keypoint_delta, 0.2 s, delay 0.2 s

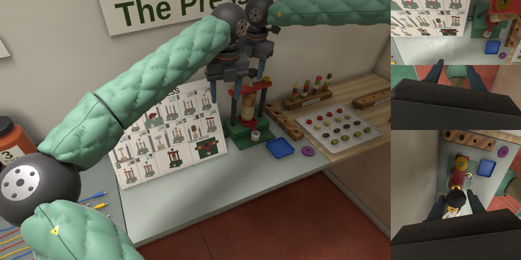R 178 448 758, 0 100 0, 72 0 -70, 52. L 64 413 572, 0 100 0, 99 0 15, 57. Base. Camera 725, -4 69 73, 100 6 0

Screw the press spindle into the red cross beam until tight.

R499500500483501436520501563 L500500500 B500500500
